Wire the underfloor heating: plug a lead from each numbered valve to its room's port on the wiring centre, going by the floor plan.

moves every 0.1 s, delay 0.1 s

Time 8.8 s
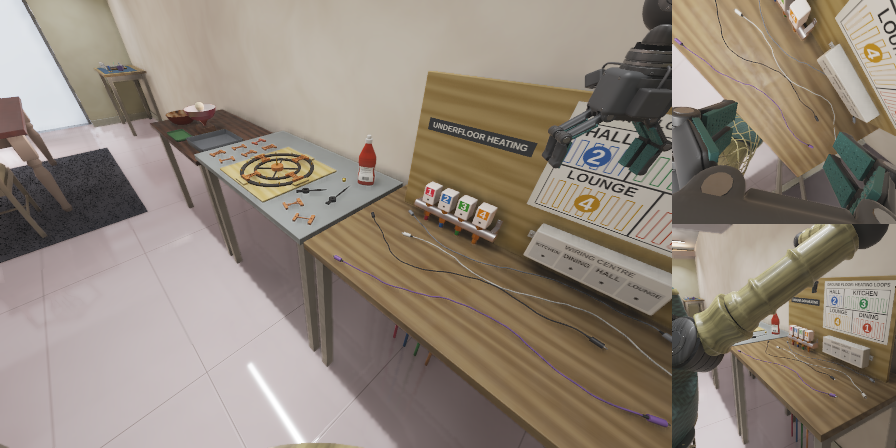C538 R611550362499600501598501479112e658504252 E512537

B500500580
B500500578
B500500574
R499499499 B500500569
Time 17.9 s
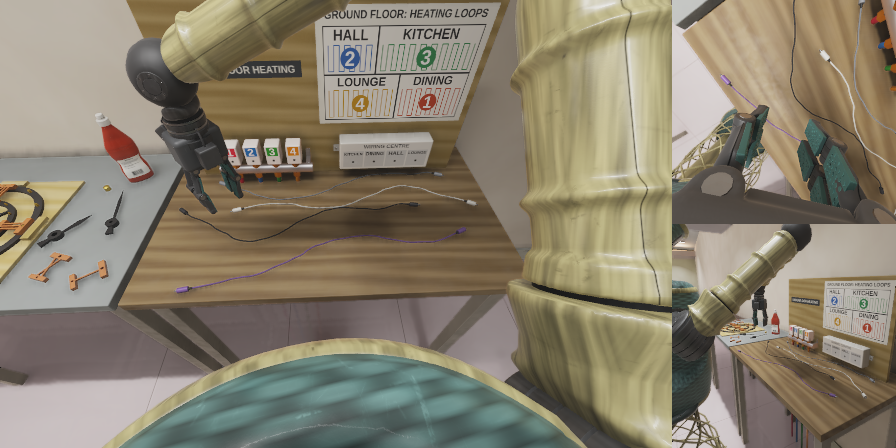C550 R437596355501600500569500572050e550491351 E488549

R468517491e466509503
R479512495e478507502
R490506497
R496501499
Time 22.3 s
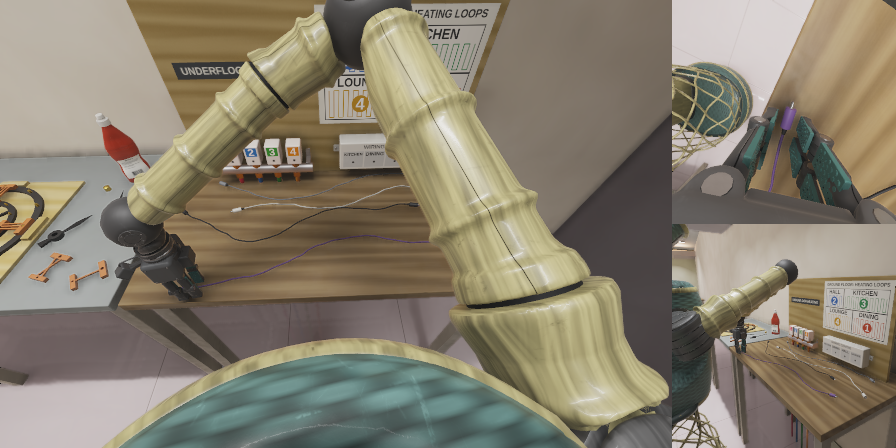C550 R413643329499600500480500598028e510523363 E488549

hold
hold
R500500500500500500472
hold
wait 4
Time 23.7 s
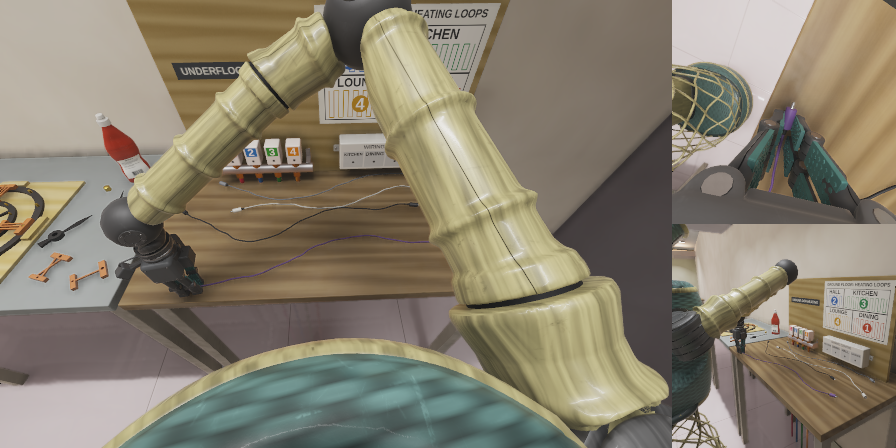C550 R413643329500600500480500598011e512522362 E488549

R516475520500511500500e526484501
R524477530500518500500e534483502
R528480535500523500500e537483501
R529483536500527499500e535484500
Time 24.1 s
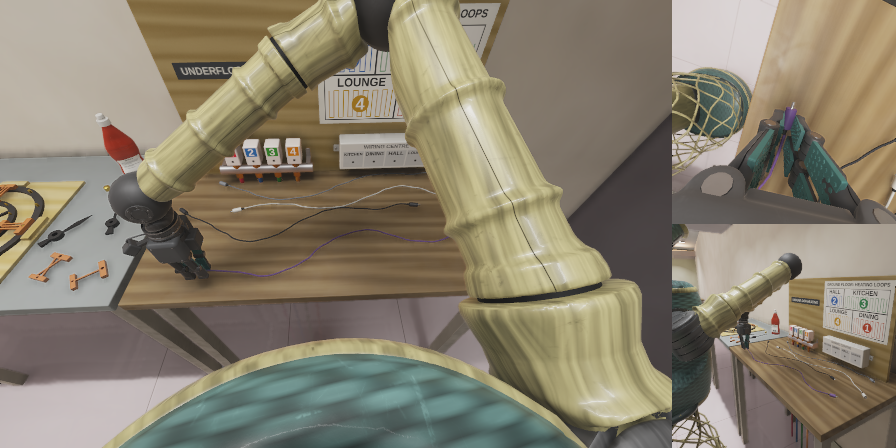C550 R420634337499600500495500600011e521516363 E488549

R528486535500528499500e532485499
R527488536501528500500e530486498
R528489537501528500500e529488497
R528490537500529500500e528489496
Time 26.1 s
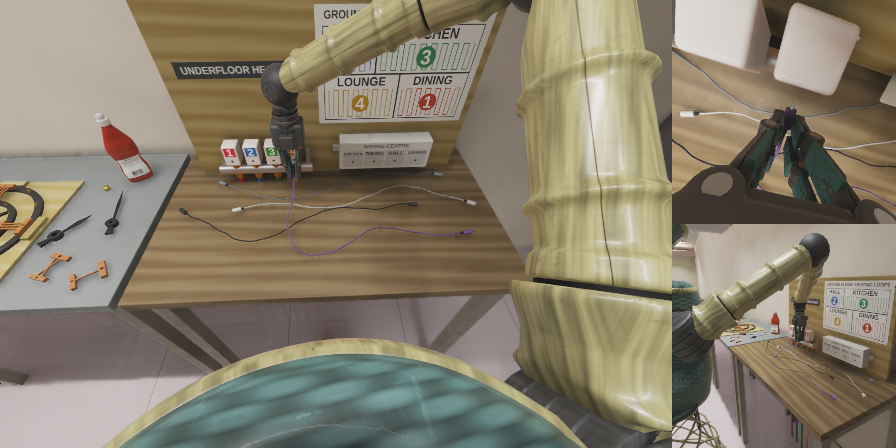C550 R469620410500600501600500504011e564506361 E488549

hold
R499500502
R498500504
R497500505
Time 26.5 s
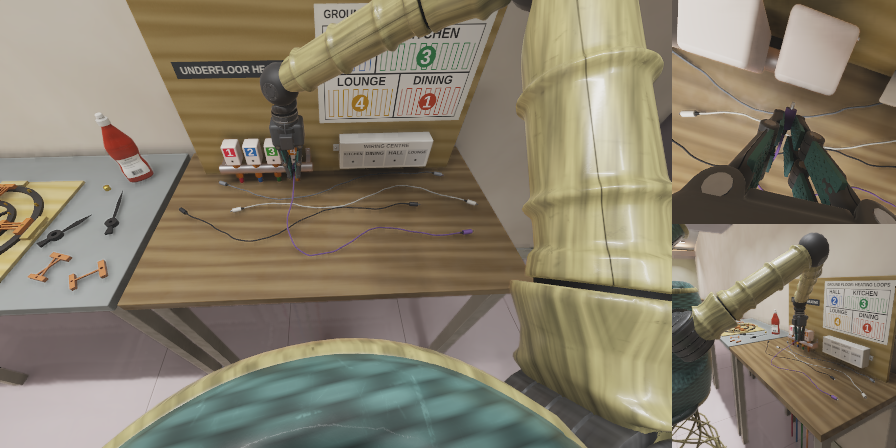C550 R469620410500600501600500504011e564506361 E488549

R498500505499500501500
R498499504
R499499505
R499500505
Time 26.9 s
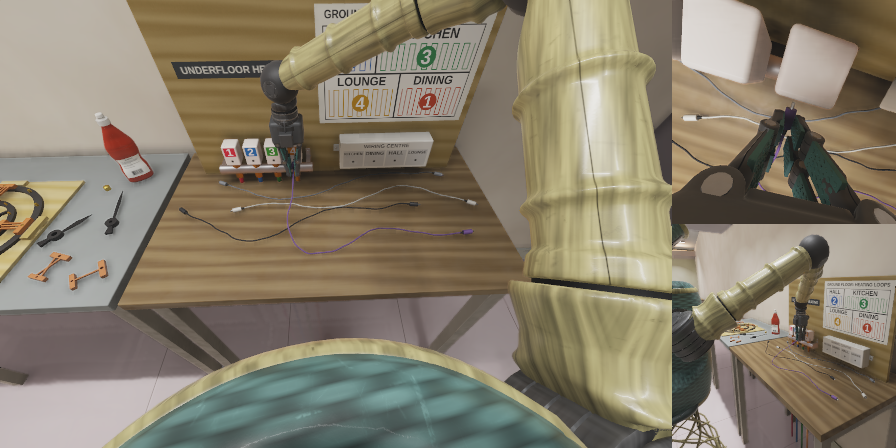C550 R468619412499600500600501504011e563508362 E488549

R499500504
R499500504
R499500505
R499500505
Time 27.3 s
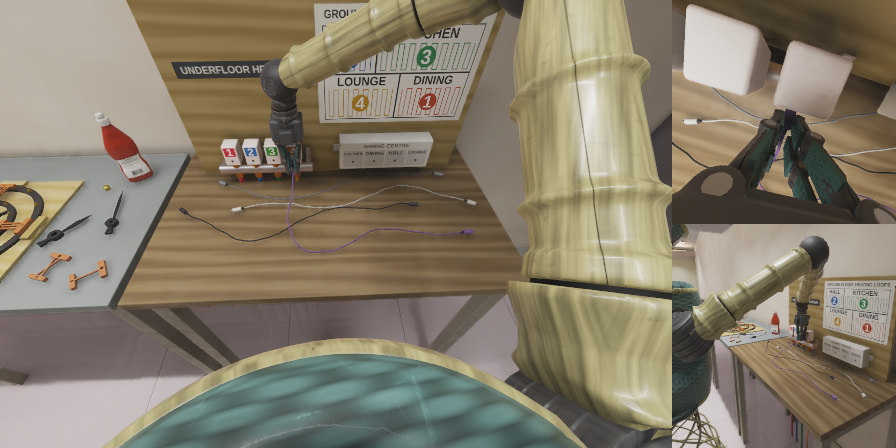C550 R468619414499600500600501504011e562508362 E488549

R499500507
R499499508
R499499508
R499499507
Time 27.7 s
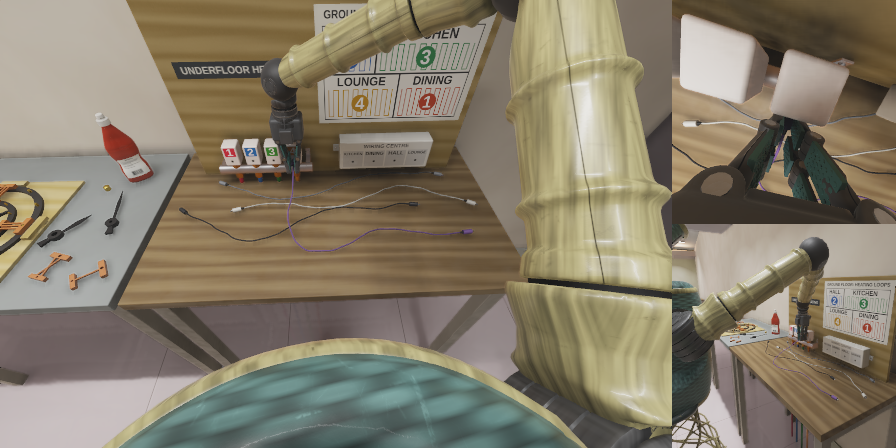C550 R468620416500600498600500504011e562509363 E488549

hold
hold
hold
R499499501
R499499499
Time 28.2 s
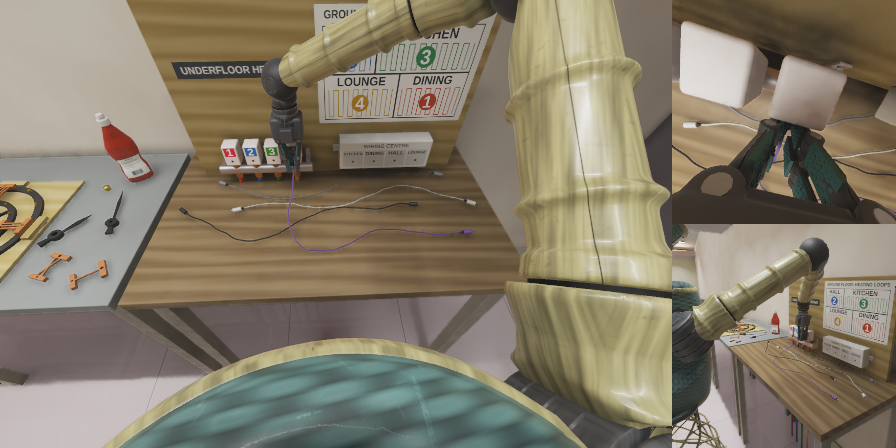C550 R468620417500600499600500504011e561510363 E488549

R499499498
R499499498501500500500
hold
hold
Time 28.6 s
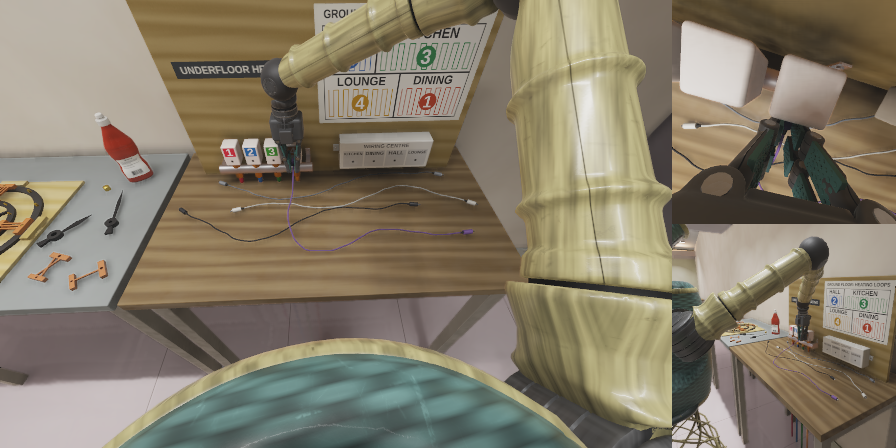C550 R468620416500600500600500504011e561508362 E488549

R500499499
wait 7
R500500499500500500518
hold
hold
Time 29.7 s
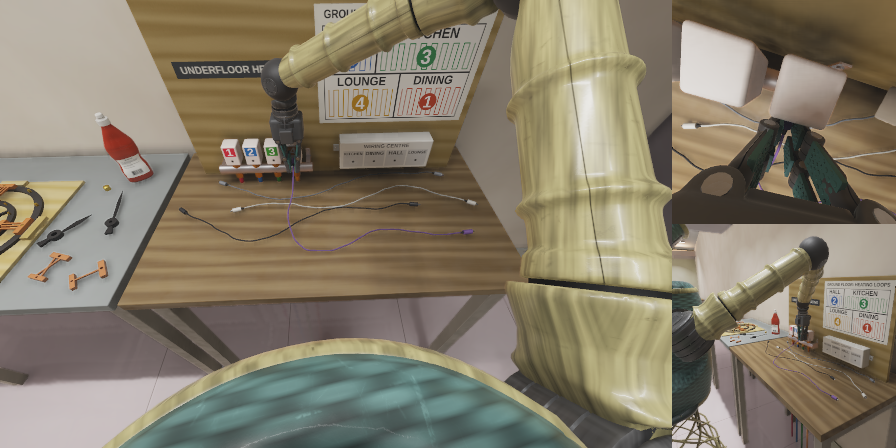C550 R468620416499600500600501504027e561508363 E488549

hold
R500497499
R498488493500499500500
R496481486500495500500
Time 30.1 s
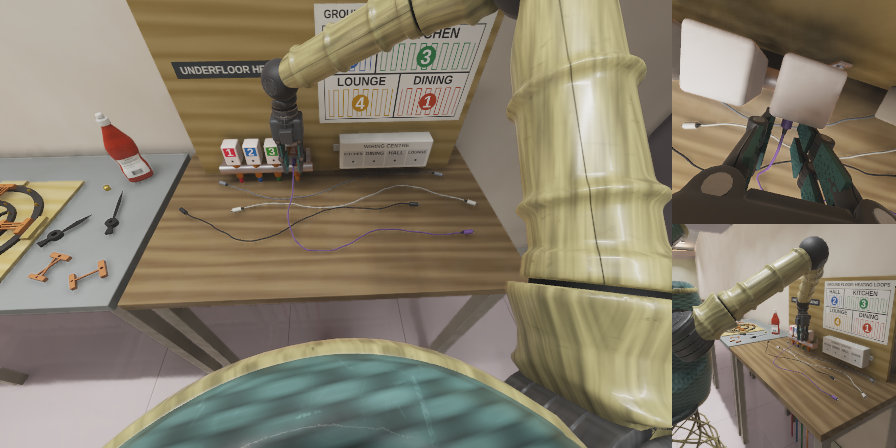C550 R468619416499600500600501504030e562508362 E488549

R491483481500483500500e505495497
R486490480500471500520e504504502
R483499483499464500500e499510506
R481502486499461500500e495513508
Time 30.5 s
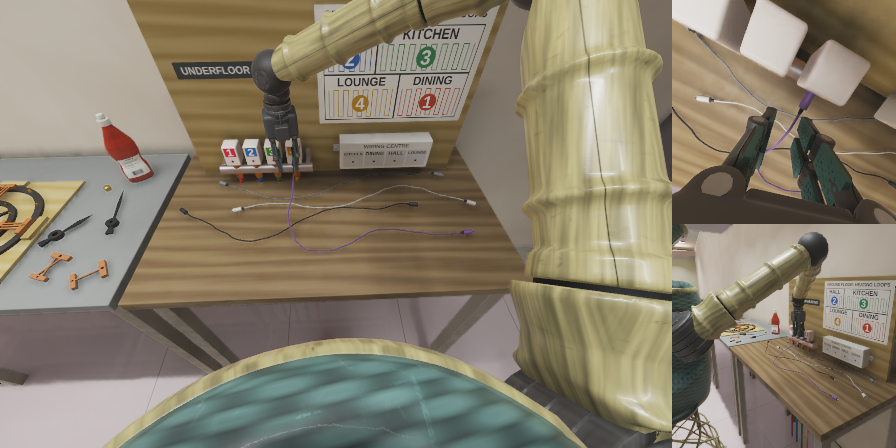C550 R464613408499600500594500534046e563507362 E488549

R478504486500461500500e493515509
R477507487500462500500e490516510
R476509489500462500500e487517510
R475510491500462500500e486518510
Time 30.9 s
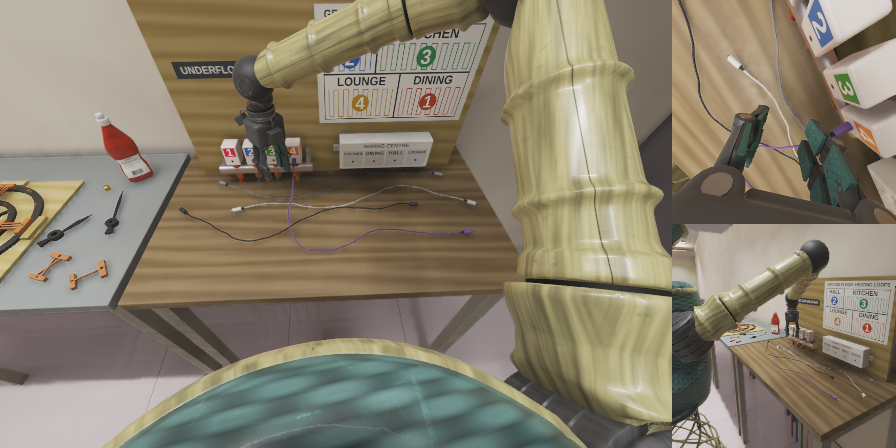C550 R454615402500600500560500580050e559514366 E488549

R473511491500463500500e483520510
R471512491500464500500e481521510
R470516491500464500500
R470518492500466500500
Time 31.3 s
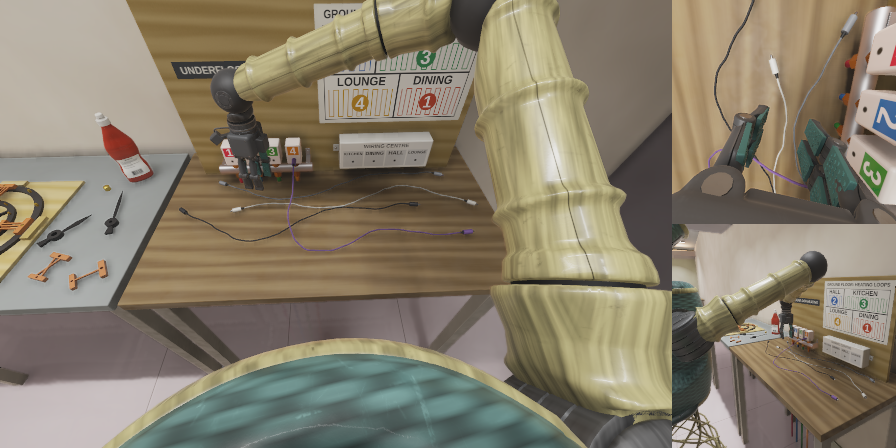C550 R443620399500600500508500600050e550523370 E488549

R471520493500471501500
R476521495500477501500e480522507
R484521497500486500500e486520506
R490517498500494500500
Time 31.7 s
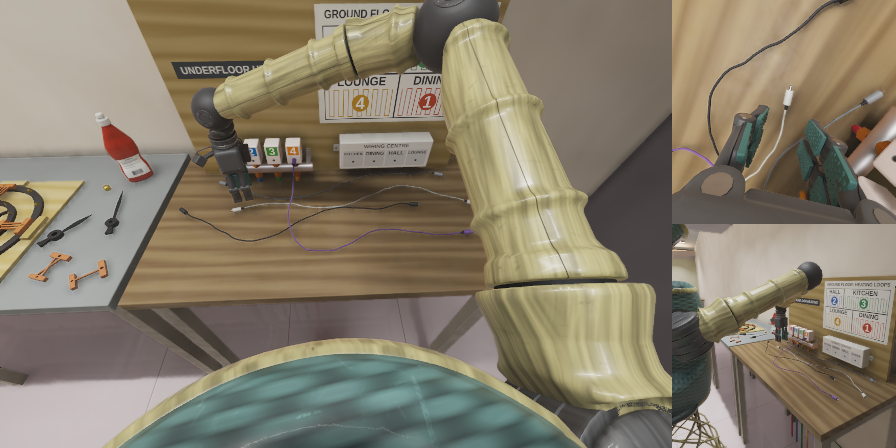C550 R432628396500600500471500596050e543529372 E488549

R496509499500498501500
R499502500
hold
hold
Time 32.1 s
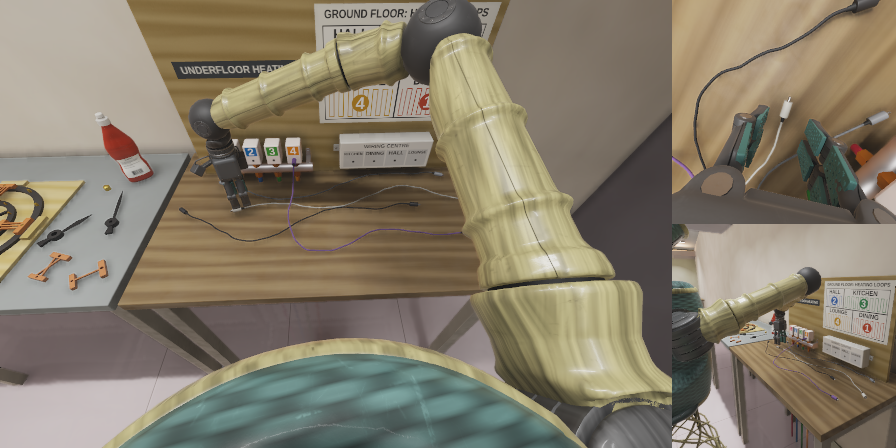C550 R430633396499600500465500594050e540533373 E488549

R500503499500500500479
R500507498
R500511498
R500514499500501500500
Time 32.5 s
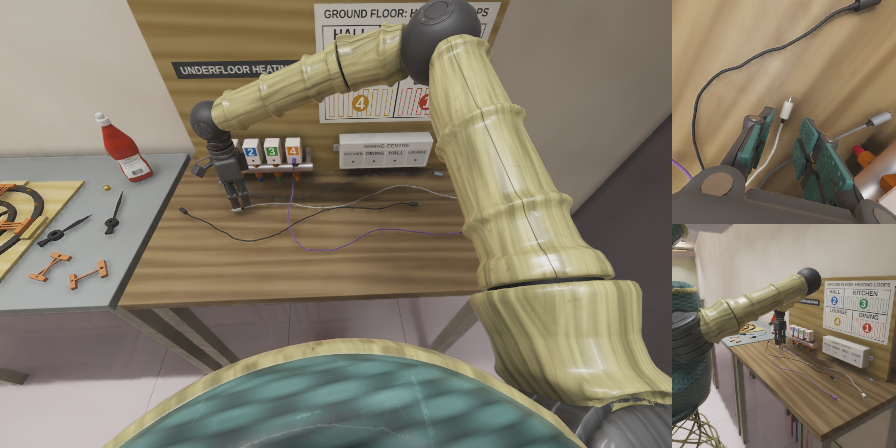C550 R430635396499600500465500594029e539534374 E488549

R500515499
R500513499
R500510499e498506502
R500507499e499506502
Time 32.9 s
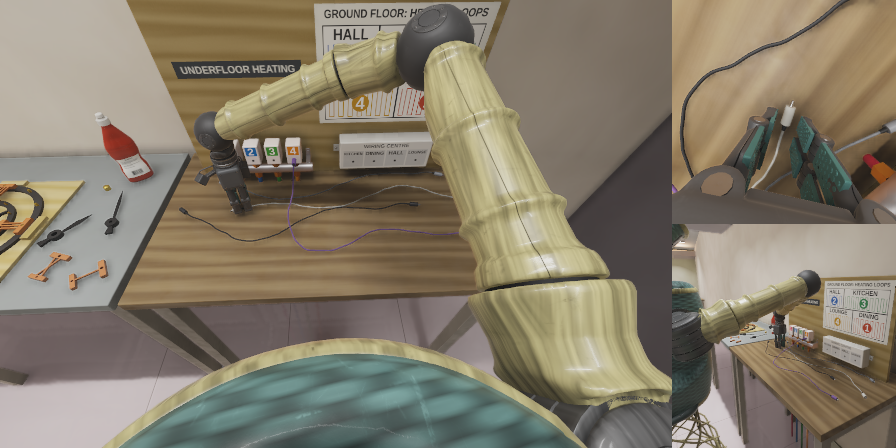C550 R430641395499600500466500594029e538536374 E488549

Re499503501
hold
R499499500500500500471
hold
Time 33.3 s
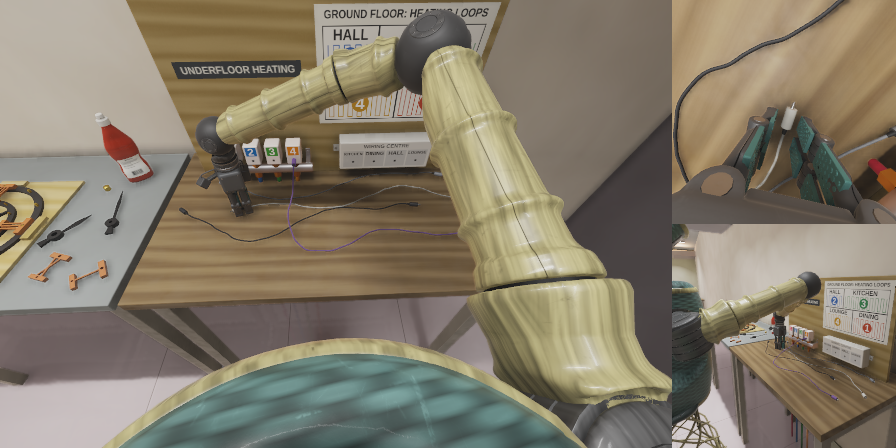C550 R430642395499600500466500594029e538537374 E488549

R500500500
hold
hold
hold
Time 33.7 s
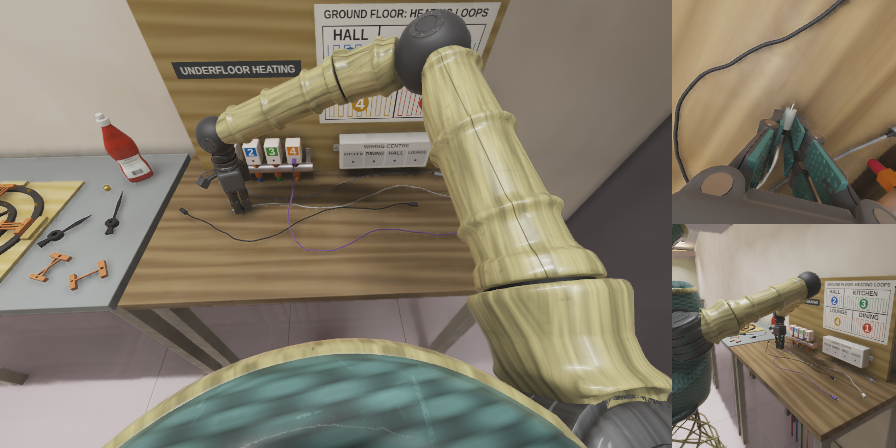C550 R430642395499600500466500594012e538537374 E488549

R502490500501501500500
R504479500501505500500e506488497
R508473501500515500500
R513474502500525500500
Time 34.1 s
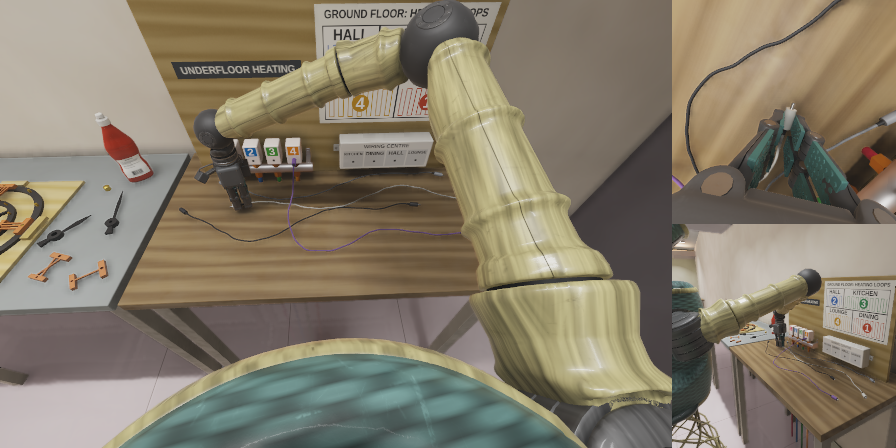C550 R431635395499600501476499597012e541532373 E488549

R515477503500532500500e512477493
R515481503500536500500e511480493
R515485503499537500500e508480492
R515487504500537500500e507480492
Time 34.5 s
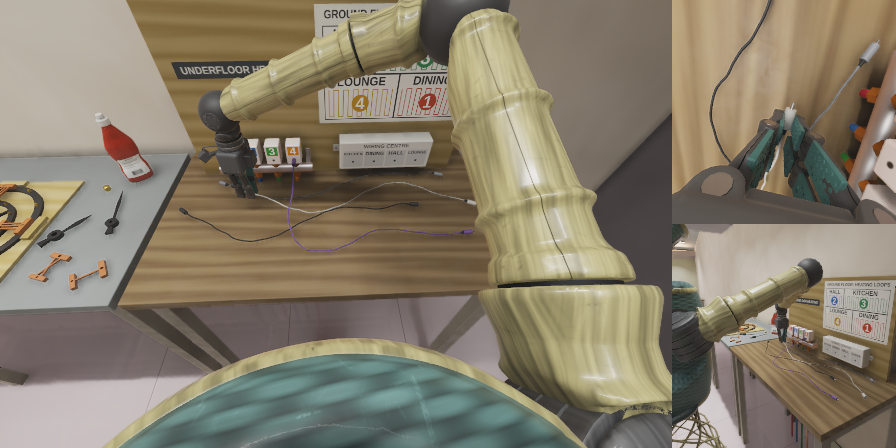C550 R437627396499600501520499598012e545525371 E488549

R514488505500538500500e506480492
R515490505500538500500e505481491
R515491505500538499500e505482491
R515491506500538499500e504482491
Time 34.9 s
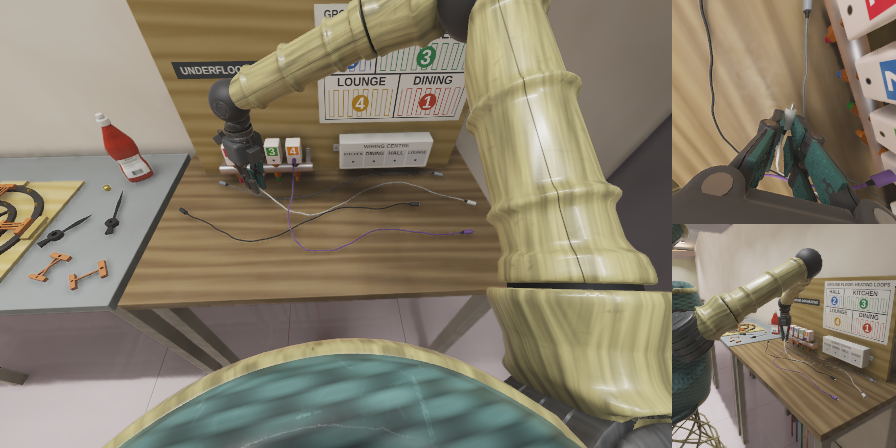C550 R445622399500600500575500566012e549514366 E488549

R515492508500538500500e503481490
R515493510500536500500e503484491
R514494512500532500500e503488493
R513497514500526500500e502492495
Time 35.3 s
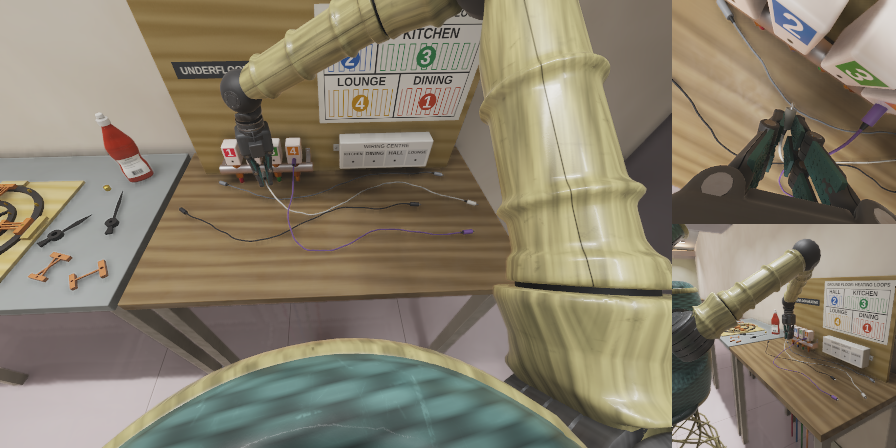C550 R450620402500600500597500524012e550509363 E488549

R509499516501516500500e501498499
R506501516
R502502510500502500500
R500501503
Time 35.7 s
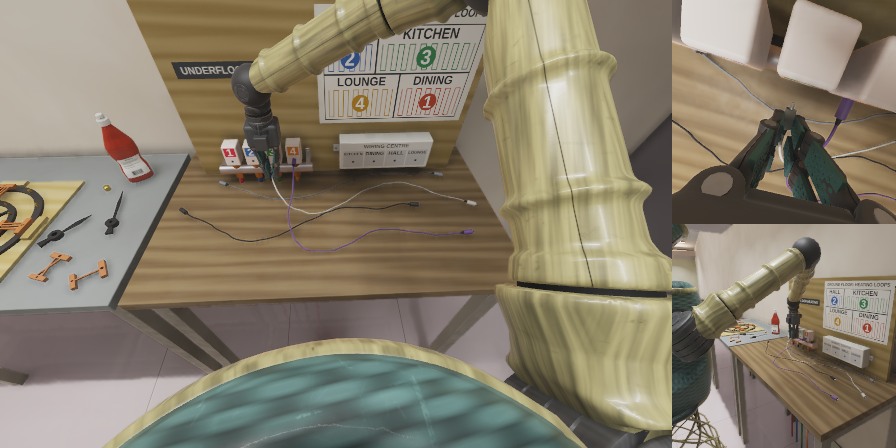C550 R454620409500600500600500504012e551507362 E488549

hold
hold
hold
hold
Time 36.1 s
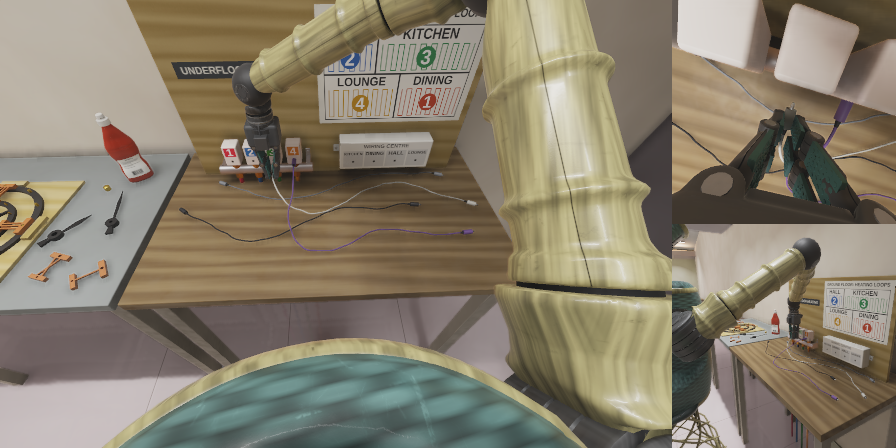C550 R454620409500600500600500504012e551508362 E488549

R500500501
R499499503
R498499505
R498500505
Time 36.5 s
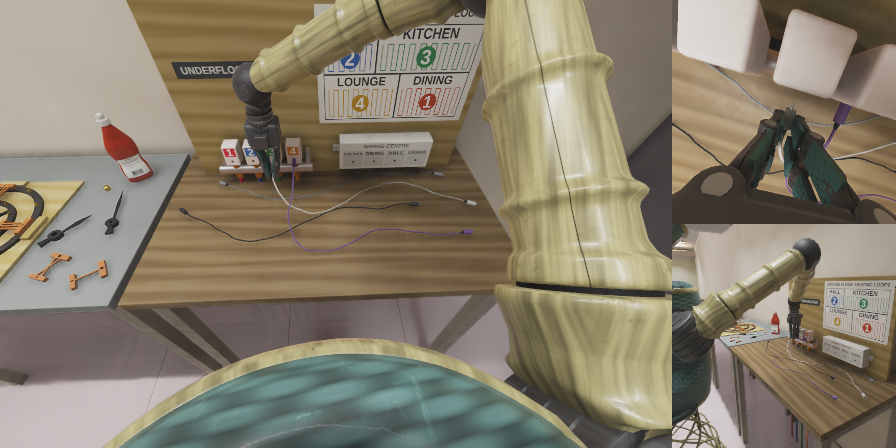C550 R454619410500600500600500504012e550508363 E488549

R498500505500499500500
R499500505
R499500505
R499500505
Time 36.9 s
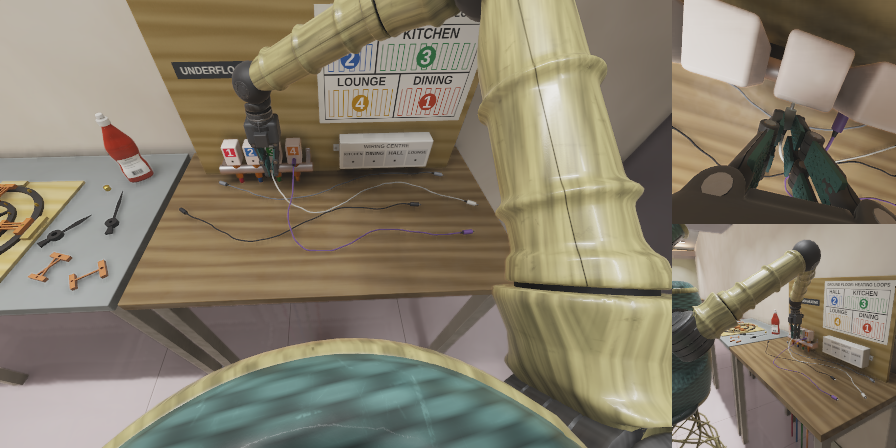C550 R453620413500600500600500505012e549509363 E488549

R499500505
R500500505
R500500505
R500500506
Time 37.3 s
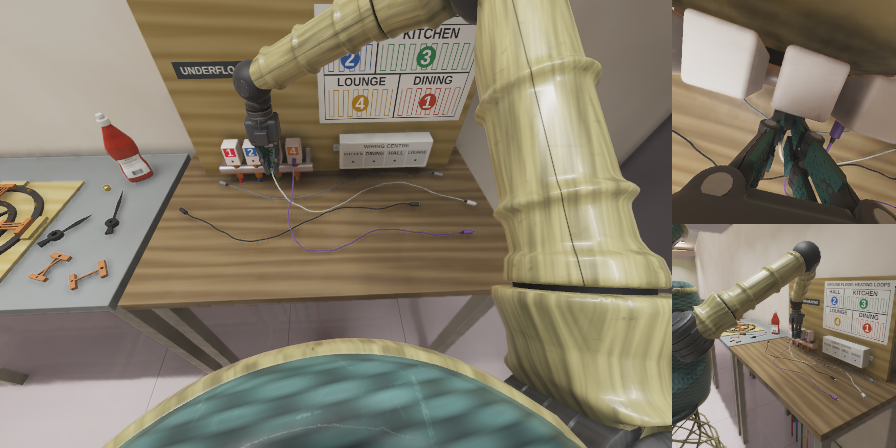C550 R453620414500600500600500505012e549510364 E488549

R500500508
R500500509
R500500508
R500501507
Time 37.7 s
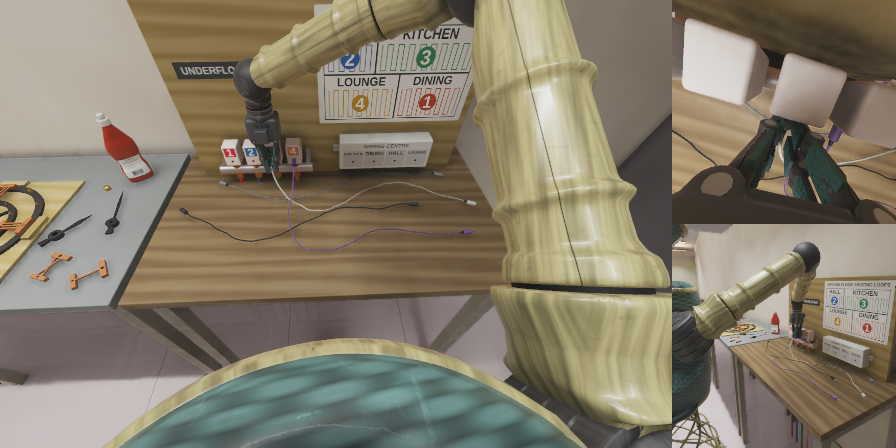C550 R453619416500600499600500505012e548511365 E488549

hold
hold
R500501502
R500501499e502500500
hold
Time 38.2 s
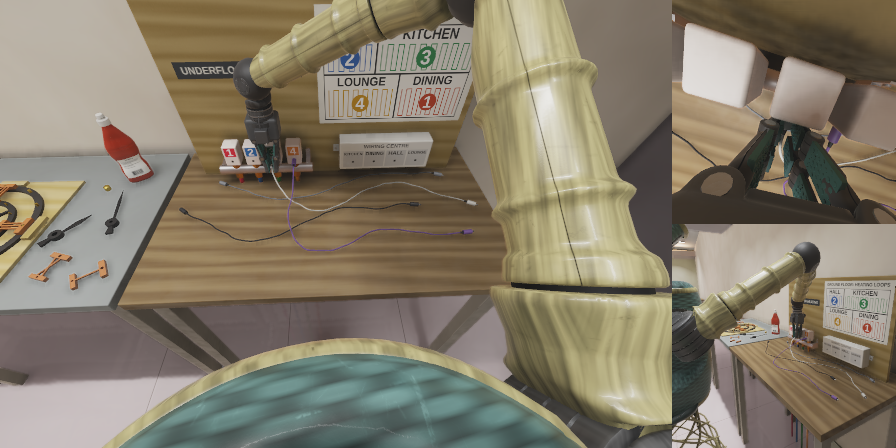C550 R453619416500600500600500504012e548511364 E488549

R501500499
hold
hold
R500500500500500500500
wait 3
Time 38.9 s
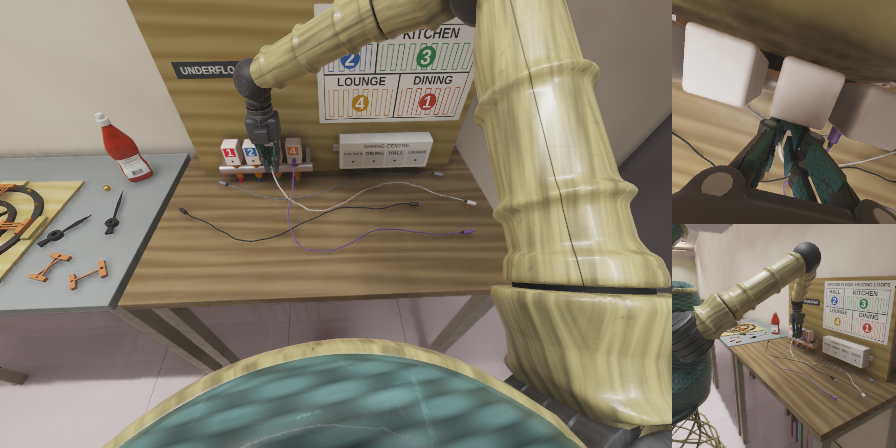C550 R453619416499600501600501505012e549511364 E488549

R500500500500500500518
hold
hold
hold
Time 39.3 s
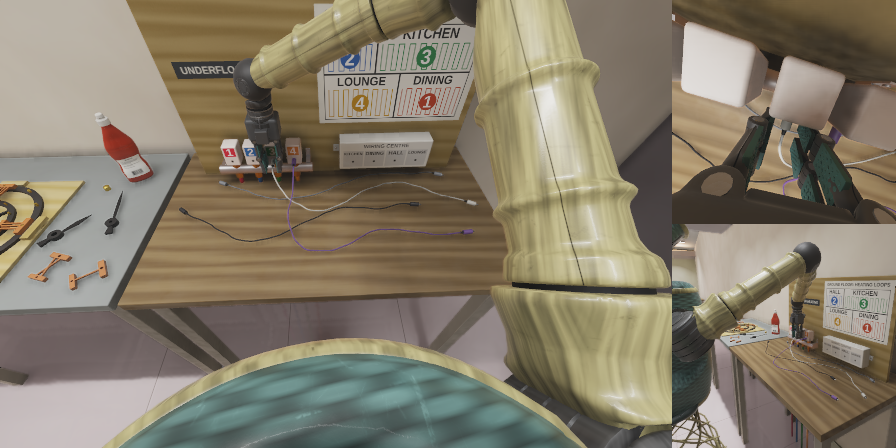C550 R453620416499600500600501505030e549511364 E488549

R499495497
R497486492
R492479486500496499500
R485480481500484498500e494493496
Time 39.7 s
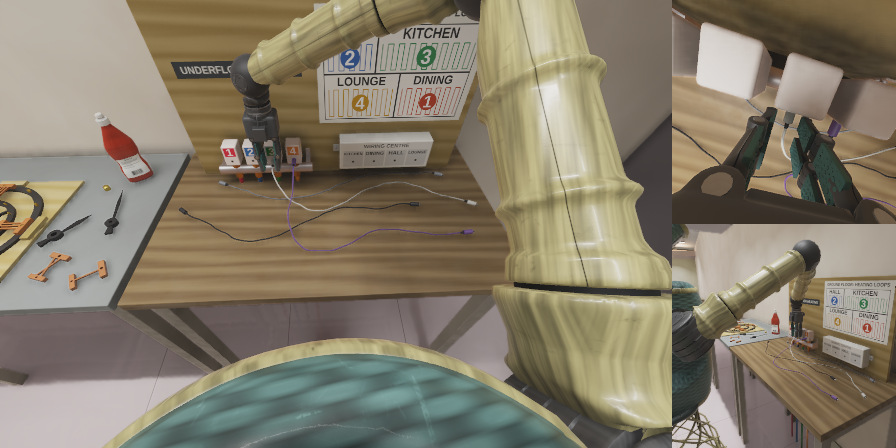C550 R452616414499600501600501505030e549509363 E488549

R480487481500473497504e492501500
R479496485500467497500e489508504
R480502490500464497500e488511505
R482507493501462498500e488512506
